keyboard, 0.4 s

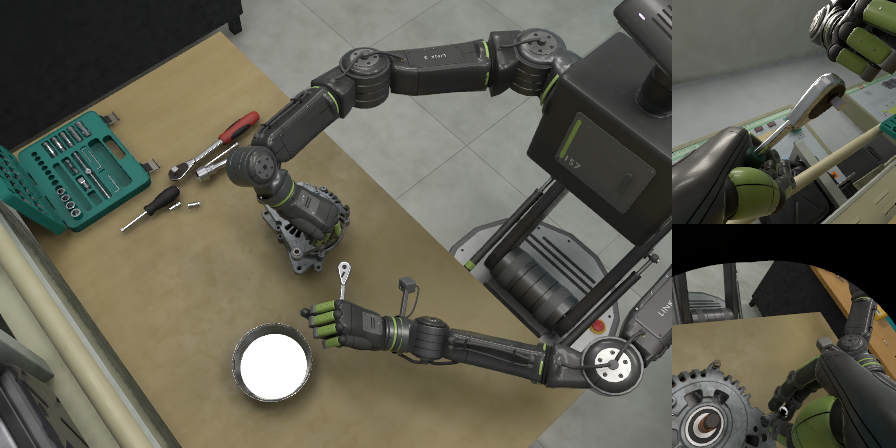R -41 1067 558, -1 100 -1, 96 0 -27, 3, tips 15 37 124, 24 56 125, 6 54 125, -10 43 56, -22 42 51. L -66 1055 373, -94 34 -4, 34 94 -7, 0, tips 26 -67 106, 21 -44 62, 5 -40 64, -10 -36 59, -18 -33 50. Camera 1968, -1 88 47, 100 1 0

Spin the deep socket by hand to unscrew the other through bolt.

R> s1 x3 thumb -1 -1 0 index 0 0 -1 middle 0 1 1 ring 0 -1 2 little 1 -1 3 L> s1
